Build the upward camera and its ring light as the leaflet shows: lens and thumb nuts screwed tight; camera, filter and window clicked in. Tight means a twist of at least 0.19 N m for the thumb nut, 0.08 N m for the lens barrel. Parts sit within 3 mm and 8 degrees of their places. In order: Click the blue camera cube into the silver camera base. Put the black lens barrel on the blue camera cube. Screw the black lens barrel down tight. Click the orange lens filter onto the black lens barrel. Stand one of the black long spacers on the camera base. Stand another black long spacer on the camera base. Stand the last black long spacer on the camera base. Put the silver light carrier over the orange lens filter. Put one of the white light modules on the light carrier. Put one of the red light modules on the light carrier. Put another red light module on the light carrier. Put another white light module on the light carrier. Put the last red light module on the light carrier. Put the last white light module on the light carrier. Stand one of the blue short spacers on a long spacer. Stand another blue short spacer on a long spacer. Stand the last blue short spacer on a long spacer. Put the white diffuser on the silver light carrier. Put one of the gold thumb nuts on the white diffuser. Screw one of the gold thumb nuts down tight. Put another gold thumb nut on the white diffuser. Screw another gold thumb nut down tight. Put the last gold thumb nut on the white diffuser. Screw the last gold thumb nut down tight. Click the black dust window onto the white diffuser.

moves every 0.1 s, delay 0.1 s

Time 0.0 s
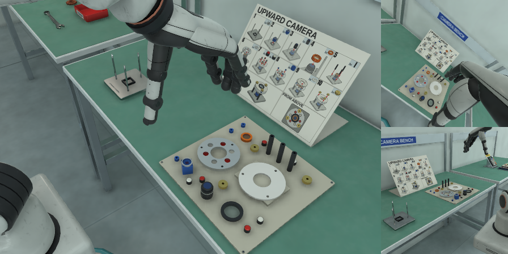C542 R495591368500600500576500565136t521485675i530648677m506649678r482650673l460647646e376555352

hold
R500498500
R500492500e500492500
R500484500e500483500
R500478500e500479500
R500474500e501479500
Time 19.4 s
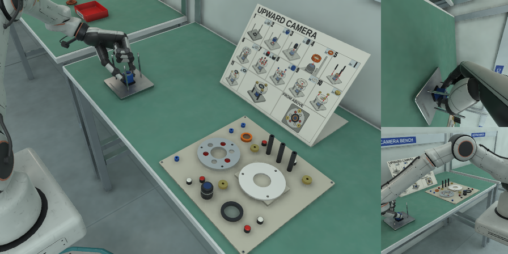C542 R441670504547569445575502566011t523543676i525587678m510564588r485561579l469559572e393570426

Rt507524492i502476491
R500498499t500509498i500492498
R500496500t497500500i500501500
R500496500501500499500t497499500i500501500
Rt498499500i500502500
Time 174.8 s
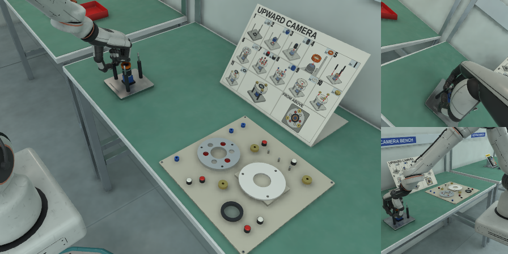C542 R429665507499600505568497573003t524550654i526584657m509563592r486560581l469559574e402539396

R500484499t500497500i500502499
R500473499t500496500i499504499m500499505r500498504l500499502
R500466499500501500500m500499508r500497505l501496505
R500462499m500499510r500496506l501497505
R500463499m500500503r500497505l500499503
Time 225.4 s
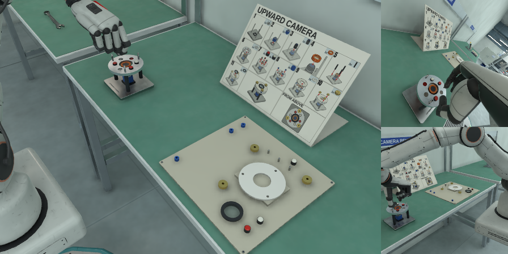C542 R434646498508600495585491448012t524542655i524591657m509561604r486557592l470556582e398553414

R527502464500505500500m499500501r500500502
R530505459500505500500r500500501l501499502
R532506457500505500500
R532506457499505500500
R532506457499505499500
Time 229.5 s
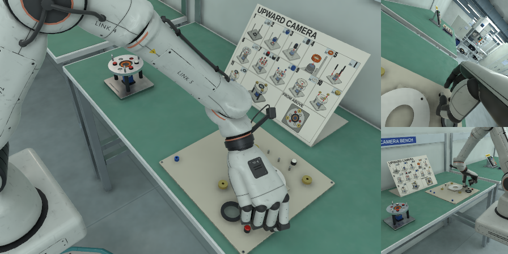C542 R539675358503600492543492410012t524543655i524591657m508561605r486557594l470555585e447543367

R498503499500500499500
R496507498
R497508498
R499505499
hold
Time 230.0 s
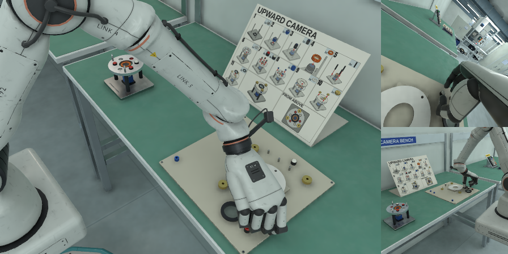C542 R538678357504600492543491410012t524543655i524591657m508561605r486557594l470555585e449544367

R499500500
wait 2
Rt500503500i500497500
Rt500505500i501495500
Ri501495500
Rt500503500i501494500m500501501
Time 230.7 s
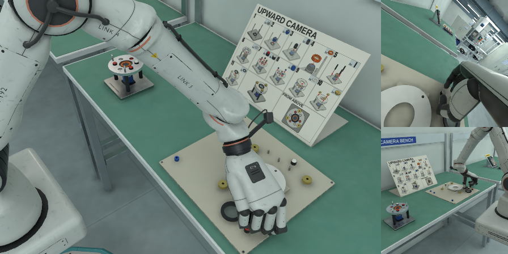C542 R538678357504600492543491410007t524546655i525588657m508561605r486557594l470555585e449544367

Rt500502500i500495500
Rt500502500i500494500
Rt500503500i500494500
Rt500504500i501494500
Rt500500499i500497499
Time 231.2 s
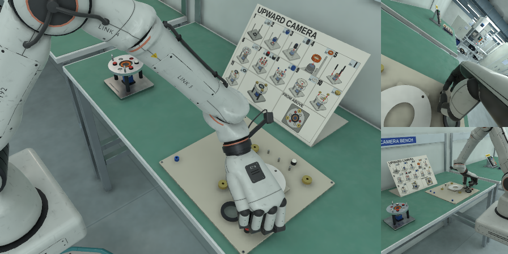C542 R538678357504600492543491410000t524550655i526580658m509562605r486557594l470555585e449544367

Rt500501498i500497497m500500499r500500498l500500499
Rm500500496r500500496l500501497
Rt501503499i501497499m500500495r500500496l501500496
Rm500500495r500500496l501501496
Rm500500496r500501497l500501497
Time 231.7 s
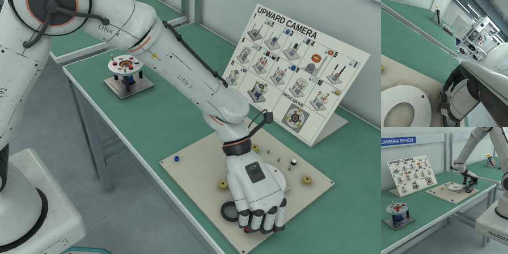C542 R538678357504600492543491410000t524549654i526579657m509562601r486557590l470556581e449544367

Rr500501497l500501498
R499499499
R499494499
R499489501
R495483506
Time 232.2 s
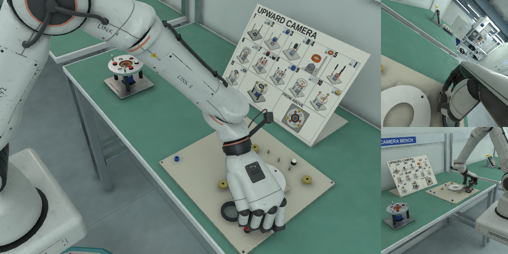C542 R538677357504600492543491410000t525549655i526579657m509562598r486558587l470557579e447543367

R491480512
R484484521500499500500
R479490531500498500500
R474492538500497500500
R471492541500497500500
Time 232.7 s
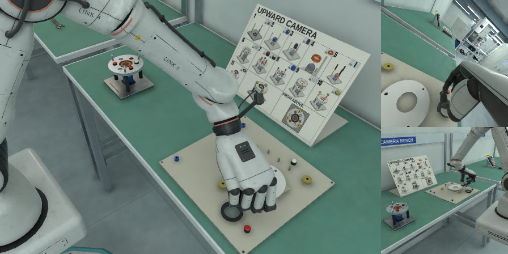C542 R530669369505600492545491411000t525549655i526579657m509562598r486558587l470557579e438539370

R470492542500497500500
R470493543501497501500
R470493543501497501500
R470493543501497501500
R469492544501497502500
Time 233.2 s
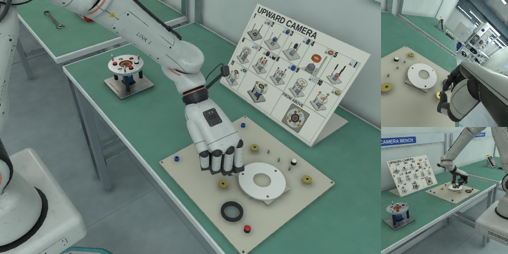C542 R514665392506599492550490414000t525549655i526579657m509562598r486558587l470557579e429536377

R470492543501497502500
R470492544501497501500
R470492544501497501500
R470493544501497501500
R469493544501496501500
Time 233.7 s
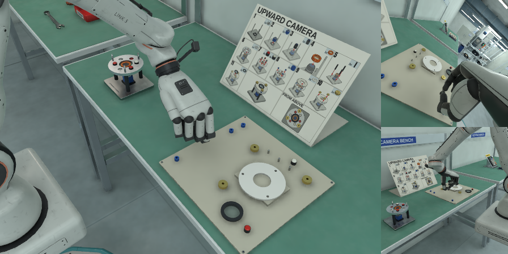C542 R498661417506599492555490417000t525549655i526579657m509562598r486558587l470557579e422537384

R470493542
R470492544501497501500
R471492543501496501500
R470492543501497501500
R469493543501497502500
